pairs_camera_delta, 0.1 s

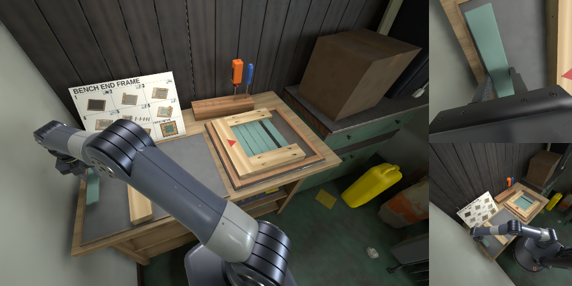R -464 126 701, 0 66 75, 93 -28 25, 38. Base. Head -20 49. Camera 679, 0 -66 -75

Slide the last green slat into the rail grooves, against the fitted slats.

position x=+38 y=-23 z=-7 rotation rx=-0.1 ry=+0.1 rz=-0.1 grip=-38 | base forward=+0 left=+0 turn_left=+0.0 | head pan=+0.1 tilt=-0.1
